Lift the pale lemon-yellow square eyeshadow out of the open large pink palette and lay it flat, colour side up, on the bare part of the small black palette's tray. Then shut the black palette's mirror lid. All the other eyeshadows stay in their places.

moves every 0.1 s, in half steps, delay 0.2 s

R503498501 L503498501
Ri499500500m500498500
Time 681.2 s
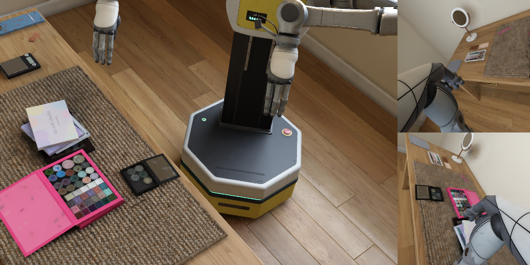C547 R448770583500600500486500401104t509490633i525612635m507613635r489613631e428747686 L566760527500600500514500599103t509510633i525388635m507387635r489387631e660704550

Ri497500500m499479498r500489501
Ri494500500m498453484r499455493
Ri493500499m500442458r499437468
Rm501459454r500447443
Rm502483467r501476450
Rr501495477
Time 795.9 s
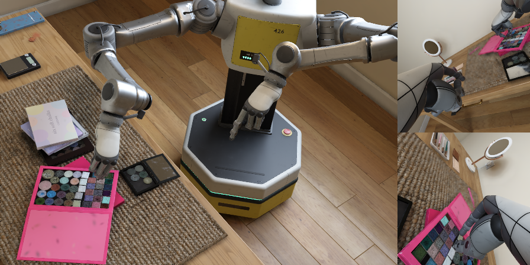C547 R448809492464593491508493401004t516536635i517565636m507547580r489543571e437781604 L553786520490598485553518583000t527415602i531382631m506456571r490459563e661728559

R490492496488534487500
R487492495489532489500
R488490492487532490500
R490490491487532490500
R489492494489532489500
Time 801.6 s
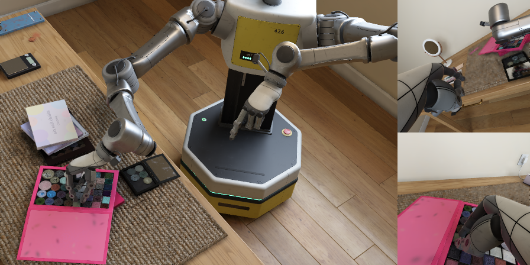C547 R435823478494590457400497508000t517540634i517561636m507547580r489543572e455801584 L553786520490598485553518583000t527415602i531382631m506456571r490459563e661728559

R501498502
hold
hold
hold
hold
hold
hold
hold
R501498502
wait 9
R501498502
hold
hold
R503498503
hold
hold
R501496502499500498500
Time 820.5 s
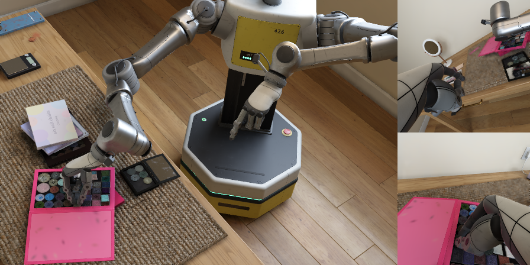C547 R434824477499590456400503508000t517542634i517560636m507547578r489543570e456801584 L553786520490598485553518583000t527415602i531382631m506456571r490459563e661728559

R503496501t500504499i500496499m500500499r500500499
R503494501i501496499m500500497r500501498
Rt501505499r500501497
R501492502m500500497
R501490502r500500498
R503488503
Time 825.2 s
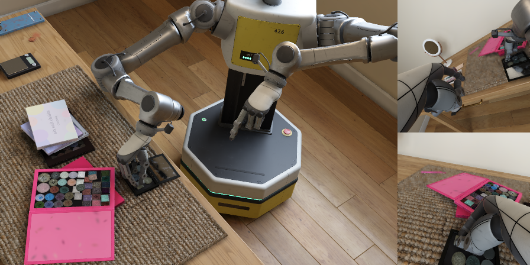C547 R476826498523590463412503452000t517542635i518560636m507547574r489544566e444811601 L553786520490598485553518583000t527415602i531382631m506456571r490459563e661728559

hold
R503498501
hold
hold
hold
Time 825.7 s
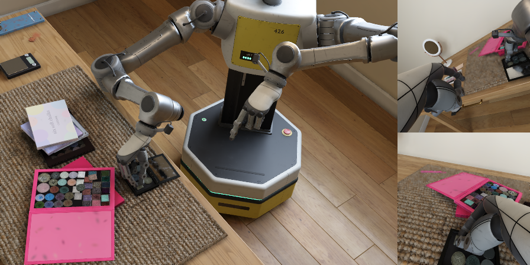C547 R476827498523590463412503452000t517542635i518560636m507547574r489544566e444811601 L553786520490598485553518583000t527415602i531382631m506456571r490459563e661728559

hold
R503498503
hold
R501500502
Re498496501
hold
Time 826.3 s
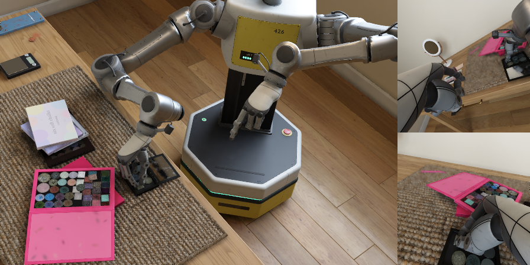C547 R476827498523590463412503452000t517542635i518560636m507547574r489544566e444811601 L553786520490598485553518583000t527415602i531382631m506456571r490459563e661728559

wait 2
Rt500503499
Rt500500499i500500499m500500502r500500502
Rt499496500i499503500m500499504r500499505
Rt499495500i499504500m500500505r500499505
Rt499495500i499504500m500500503
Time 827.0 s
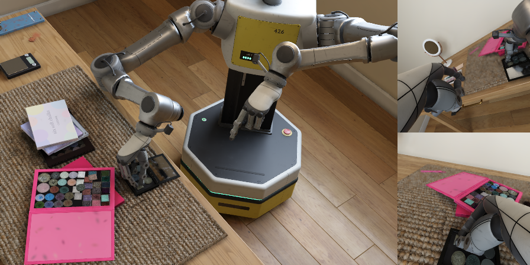C547 R476827498523590463412503452000t517542634i518560635m507547576r489544567e443810602 L553786520490598485553518583000t527415602i531382631m506456571r490459563e661728559

Rm500500502
Ri500503500
hold
Ri499503501
hold
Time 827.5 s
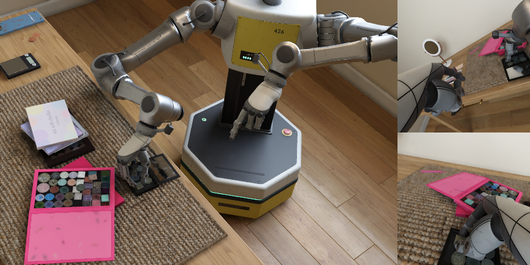C547 R476827498523590463412503452003t516537634i517564635m507547580r489543571e443810602 L553786520490598485553518583000t527415602i531382631m506456571r490459563e661728559

R503496501
R503494501i499502501
R501490502
R501484502
R501478502i500499499
R503474501
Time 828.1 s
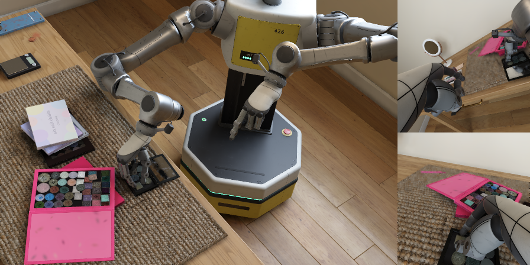C547 R476825498523590463412503452004t516537634i516566636m507547580r489543571e443809601 L553786520490598485553518583000t527415602i531382631m506456571r490459563e661728559

R503476501
hold
hold
hold
R496496502509498501500t499496500i499504500
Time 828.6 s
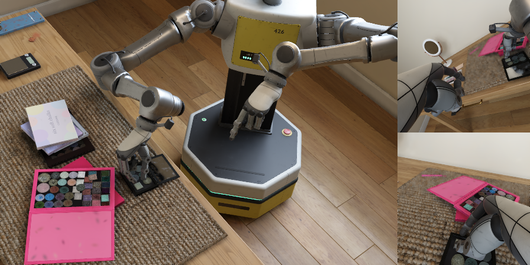C547 R476822498523590463412503452003t516536634i517565635m507547580r489543571e443808600 L553786520490598485553518583000t527415602i531382631m506456571r490459563e661728559

R493496503518496501500t499492500i500508500
R488494503525492503500t498490500i499511500
R486494502531490502500t499492500
R486492502534490503500
R487494501535490505500
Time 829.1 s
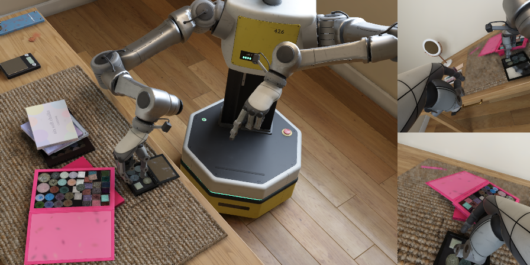C547 R473821499523595481415511449018t515527634i516575635m507547580r489543571e445802596 L553786520490598485553518583000t527415602i531382631m506456571r490459563e661728559

R489496500535490505500e523462462
R489498500532490504500e520454466
R490508502522494502500e511464480
R491518504513496501500e505484491
R495520504e503502497
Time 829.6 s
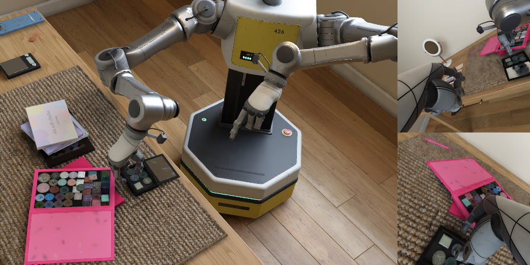C547 R470822500521597511419523447020t514525634i516576635m507547580r489543571e449792589 L553786520490598485553518583000t527415602i531382631m506456571r490459563e661728559

R502514504e502508499
R507506506
R509502507
R509500507
R509498507
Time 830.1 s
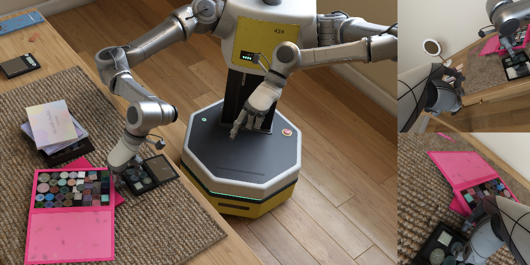C547 R470826501521597513419525446020t514525634i516576635m507547580r489543571e448793590 L553786520490598485553518583000t527415602i531382631m506456571r490459563e661728559

R512498508e501496497
R517498510e498490501
R521496513e498490501
R521496513e498488501
R521496513
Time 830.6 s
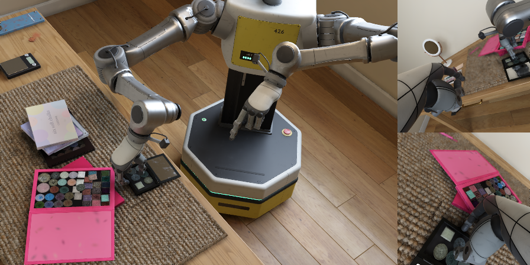C547 R473826503521597513419524447020t514525634i516576635m507547580r489543571e447791590 L553786520490598485553518583000t527415602i531382631m506456571r490459563e661728559

R518498512
R518498512e501494497
R518498512e501492497
R513496510e501494497
hold
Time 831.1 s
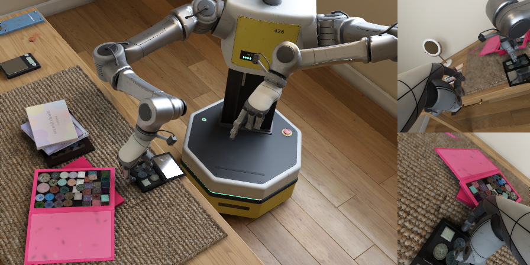C547 R478826506521597513419524447020t514525634i516577635m507547580r489543571e447789591 L553786520490598485553518583000t527415602i531382631m506456571r490459563e661728559

hold
hold
R503476503e502478495
R506456504498500501500e499458498
R515454515494498507500e494460502
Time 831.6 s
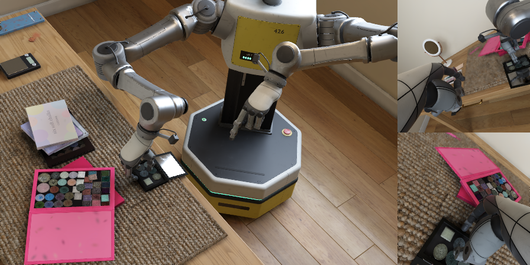C547 R478825506521597513419525447020t514525634i516576635m507547580r489543571e446787591 L553786520490598485553518583000t527415602i531382631m506456571r490459563e661728559

R523466525488494513500e490482508
R527480528482490518500
R525488524479488522500
R526494526477486523500
R527496528477486523500
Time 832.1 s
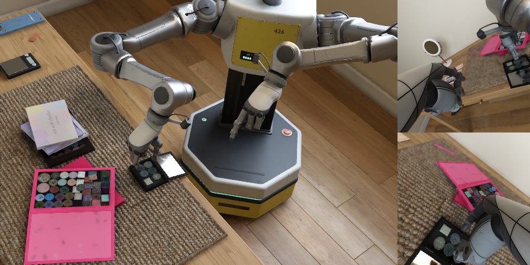C547 R483817511507600501421506439020t514525634i516576635m507547580r489543571e444782595 L553786520490598485553518583000t527415602i531382631m506456571r490459563e661728559

R527498530477488523500
R530498531477488523500
R530500531477488523500
R527502530477488523500
R527504528478486524500
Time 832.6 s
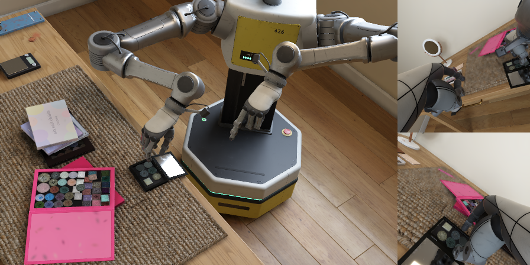C547 R489816518487597478430476432020t514525634i516576635m507547580r489543571e441785598 L553786520490598485553518583000t527415602i531382631m506456571r490459563e661728559

R527506528476486525500
R531510533475488523500e503520497
R538516539477488523500
R538522540478488524500
R539530538479488522500e517514478
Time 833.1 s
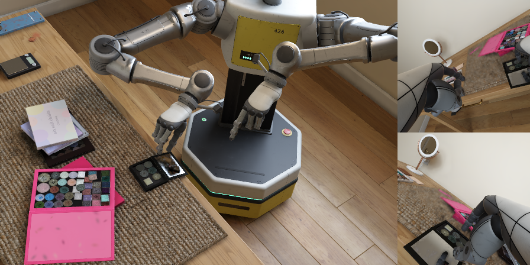C547 R496818525471584455447447434020t514525634i516576635m507547580r489543571e442790597 L553786520490598485553518583000t527415602i531382631m506456571r490459563e661728559

R543528526485488515500e529432456
R524516516489492511500e542348444
R512510513494498507500e564330441
R501508513496500506500e582348447
R502506510497500508500e595372448
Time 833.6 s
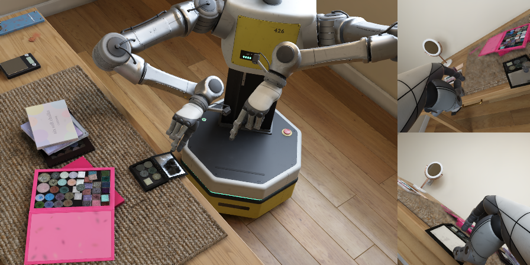C547 R504824531466572440461431439020t514525634i516576635m507547580r489543571e452769586 L553786520490598485553518583000t527415602i531382631m506456571r490459563e661728559

R501504508497500508500e606394452
R500500504498502505500e580432469
R498496501500502504500
R498498501
hold
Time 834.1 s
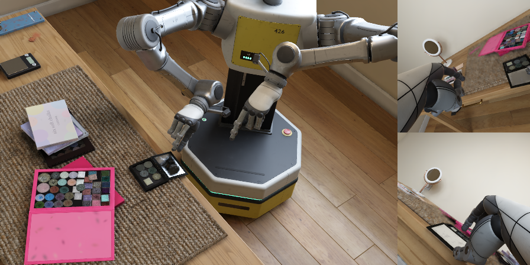C547 R504825533463568436466427441020t514525634i516576635m507547580r489543571e471748577 L554786520490598485553518583000t527415602i531382631m506456571r490459563e661728559

hold
hold
R499516503e514502488
R495532504e524512479
R491534499e504526488
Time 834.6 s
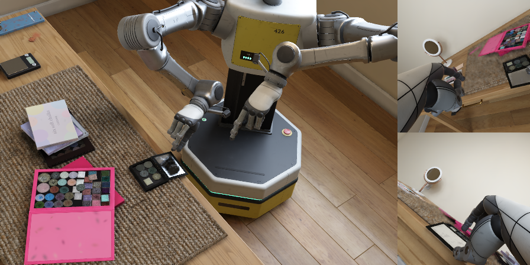C547 R504826533463568437466427441020t514525634i516576635m507547580r489543571e473748576 L553786520490598485553518583000t527415602i531382631m506456571r490459563e661728559

R486524493e479532502
R482512492e468520511
R482500492499500498500e467508516
R485492491e471504518
R487490490500500500500e475500517
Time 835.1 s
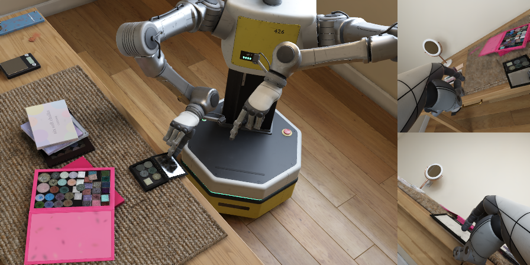C547 R500832531463568437465427441020t514525634i516576635m507547580r489543571e469753576 L553786520490598485553518583000t527415602i531382631m506456571r490459563e661728559

R491484495e477498518
R496474500502500499500e477490523
R497460499512500493500e462472544
R498448494523500486500e447456565
R494446492527500482500e441458578
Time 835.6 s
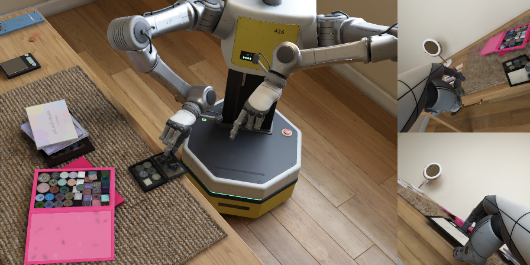C547 R498827529464572440463430438021t514525634i516576635m507547580r489543571e461750583 L553786520490598485553518583000t527415602i531382631m506456571r490459563e661728559

R489452489529500482500e444468579
R481456484531500481500e452472578
R475456480529498482500
R471462477529498482500
R466468475529500482500
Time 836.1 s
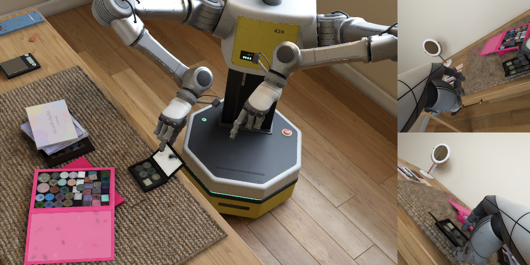C547 R494816526477590463454457423021t514525634i516576635m507547580r489543571e448741603 L553786520490598485553518583000t527415602i531382631m506456571r490459563e661728559

R463474472529500482500
R460480471529500482500
R459490469529500482500
R460500471527500482500
R467520479528500484500e512494482
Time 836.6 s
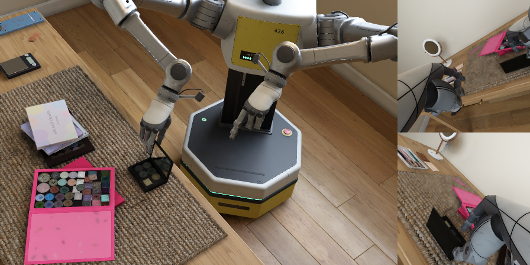C547 R484811519494599490449488415021t514525634i516576635m507547580r489543571e446735613 L553786520490598485553518583000t527415602i531382631m506456571r490459563e661728559

R477538486526500485500e515500472
R482540488523500486500
R485532489520500490500
R487522490516500491500
R491520493512500493500
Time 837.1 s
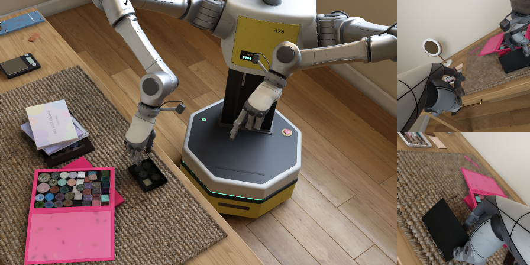C547 R478819515508599514450516415021t514525634i516576635m507547580r489543571e448735607 L553786520490598485553518583000t527415602i531382631m506456571r490459563e661728559

R494516496508500494500
R499512498506500498500
R497508497
R491502495
R490502496
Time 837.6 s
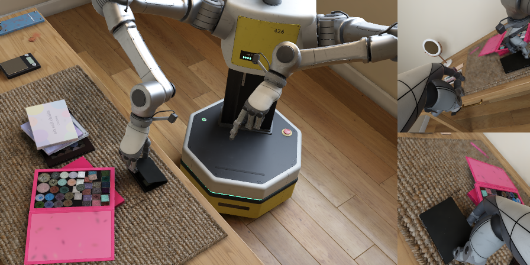C547 R476824514513597521451525417021t514525634i516576635m507547580r489543571e450737604 L553786520490598485553518583000t527415602i531382631m506456571r490459563e661728559

R492502497
R494502496
R495504498
R497504497
R496504500i500503501
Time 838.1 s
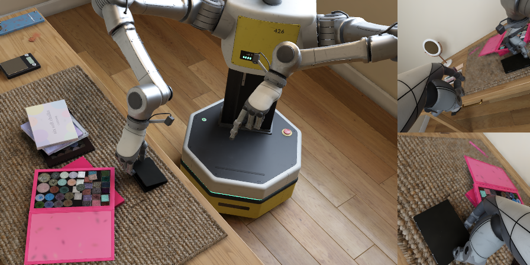C547 R474825512512597521451524416019t514525634i516574635m507547580r489543571e449738603 L553786520490598485553518583000t527415602i531382631m506456571r490459563e661728559

R496504500i500505501
R496504500
R496504500i499507502
R496502500i498509502
Ri499503501
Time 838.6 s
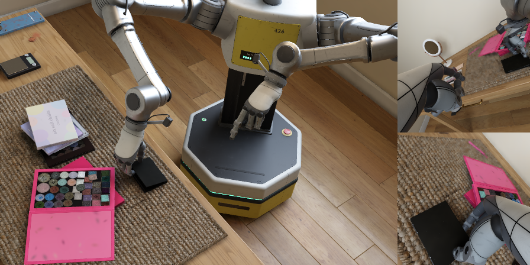C547 R472825512512597521451524416020t514525634i517575635m507547580r489543571e449739603 L553786520490598485553518583000t527415602i531382631m506456571r490459563e661728559

Ri500498499
hold
hold
R501476502t500502500i500498500
R500454500t501505500i500495500e509480505
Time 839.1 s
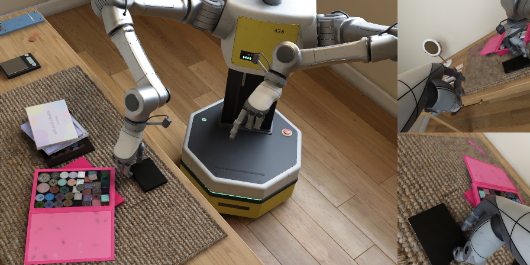C547 R472826512512597521451524416020t514525634i516576635m507547580r489543571e449739603 L553786520490598485553518583000t527415602i531382631m506456571r490459563e661728559

R490440497498502501500t501508500i500491500
R480438493497504499500t501507500
R474454494490514497500t501510497i501490497m500500499r500500499
R475476497483524496500t500499500i500499500m500501500r500500501
R475488497481528497500t500500501i500498501
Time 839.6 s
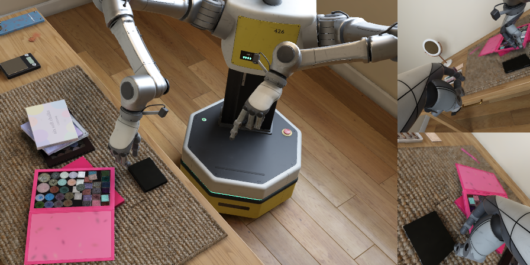C547 R468813510514598517447522418006t516534634i517566635m507547580r489543571e449735607 L553786520490598485553518583000t527415602i531382631m506456571r490459563e661728559

R472490496481528497500t500499502i500501502m500500501r500500501
R470492495481528495500t500503500i500498500
R467494494481528495500t501516495i502485495m500500498r500500498e488506513
R467496494481528495500t500501500i500499500m499500500r500500499e491506510
R469496493479528496500
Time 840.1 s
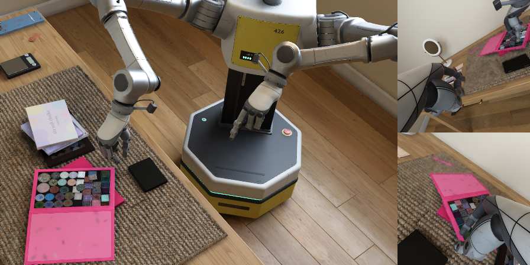C547 R460811507520598495428512432000t517539633i517562635m507547580r489543571e445737613 L553786520490598485553518583000t527415602i531382631m506456571r490459563e661728559

R470496495480528498500t499494502m500500501r500500501
R470496495481528497500
R470498495481528495500
R466502492481526497500
R464508491484522498500
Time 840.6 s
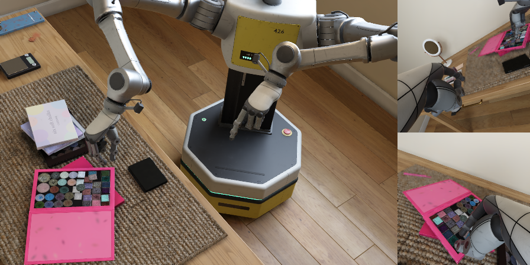C547 R451810504520594472413504452003t516537634i517564636m507547580r489543571e441740616 L553786520490598485553518583000t527415602i531382631m506456571r490459563e661728559

R466512490488518498500
R474512494490514497500
R483508496493508499500
R493502499496504500500
hold
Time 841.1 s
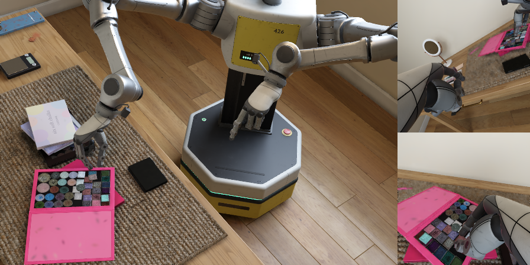C547 R443813501517590460406502465003t516537634i517564636m507547580r489543571e440744616 L553786520490598485553518583000t527415602i531382631m506456571r490459563e661728559

hold
hold
R488508513500510500500e503498497
R478518524501518502500e499504498
R473524528499522503500e492518501
R474528530500522500500e488526503
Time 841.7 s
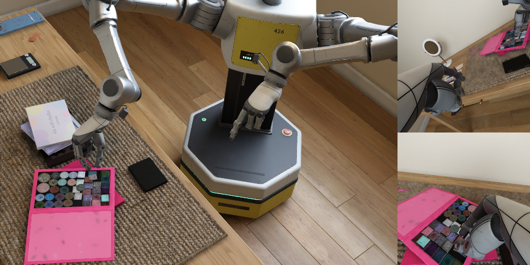C547 R441815503515590459405502470003t516537634i517564636m507547580r489543571e439744616 L553786520490598485553518583000t527415602i531382631m506456571r490459563e661728559

R479524524500520500500
R485516517500516500500
R495510509
R500506504
R501504502
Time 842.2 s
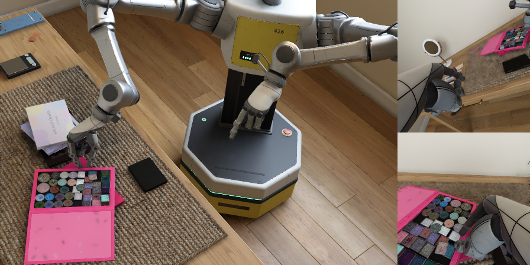C547 R434821508507590457401502487003t516537634i517564636m507547580r489543571e437748617 L553786520490598485553518583000t527415602i531382631m506456571r490459563e661728559

hold
hold
hold
R503498501
hold
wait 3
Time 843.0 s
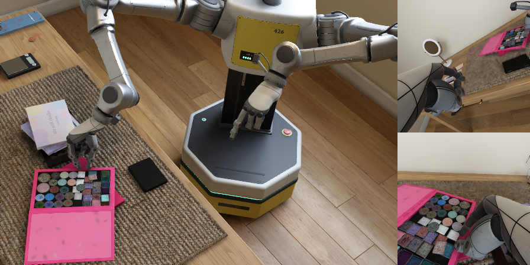C547 R434823509507590457401502487003t516537634i517564636m507547580r489543571e437748617 L553786520490598485553518583000t527415602i531382631m506456571r490459563e661728559

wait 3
R501498502
hold
hold
R504492500
R507488497500496500500
R517486484500486500500
R524488475500478500500
R527494472500474500500
R526500474500476500500
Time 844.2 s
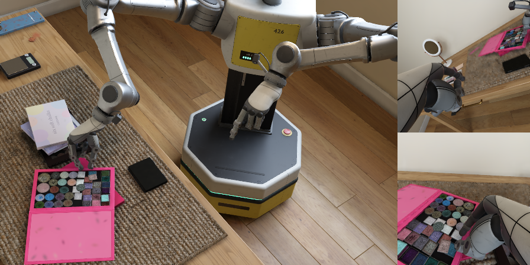C547 R437821505511590458403502478003t516537634i517564636m507547580r489543571e438748616 L553786520490598485553518583000t527415602i531382631m506456571r490459563e661728559

R520502481500484500500
R511502491498492501500
R506502498
R503502501
R503500501499500498500
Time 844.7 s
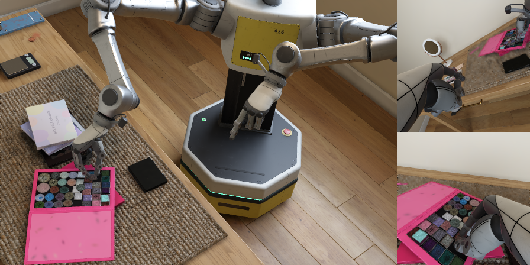C547 R441822501516590460406502465003t516537634i517564636m507547580r489543571e438749614 L553786520490598485553518583000t527415602i531382631m506456571r490459563e661728559

hold
R501496502500500500500
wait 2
R503498503
hold
R503498501
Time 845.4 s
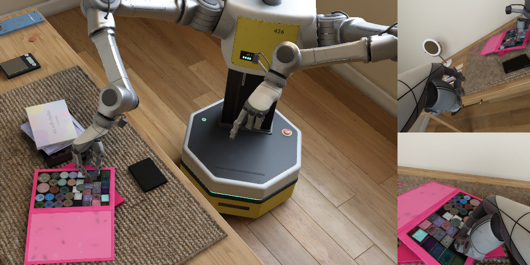C547 R442822501517590460406502465003t516537634i517564636m507547580r489543571e438749614 L553786520490598485553518583000t527415602i531382631m506456571r490459563e661728559

hold
R503500501
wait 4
R501498502
hold
hold
hold
Rt500504500i500496500
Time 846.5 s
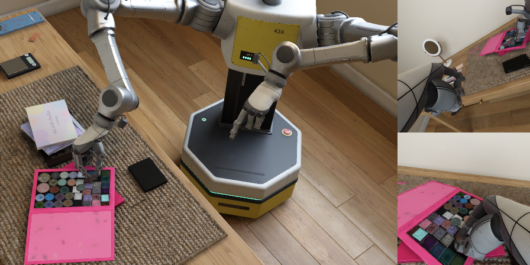C547 R442823501517590460406502465003t516537634i517564636m507547580r489543571e438750614 L553786520490598485553518583000t527415602i531382631m506456571r490459563e661728559

Rt501505500i500495500
Rt501505500i501494500
Rt501505500i501494500
Rt500502499i500497499m500500499r500500499
Ri500497498m500500498r500500498
Rm500500498
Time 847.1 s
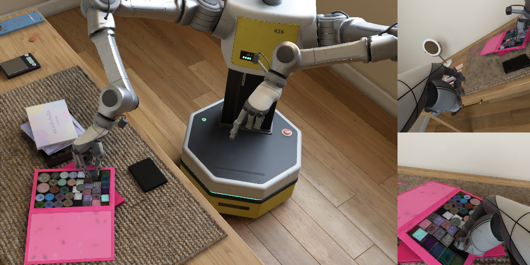C547 R442823501517590460406502465000t517540635i517560637m507547580r489543571e438750614 L553786520490598485553518583000t527415602i531382631m506456571r490459563e661728559

Rm500500498
R503496501
hold
R503494501
R501492502
R502490504
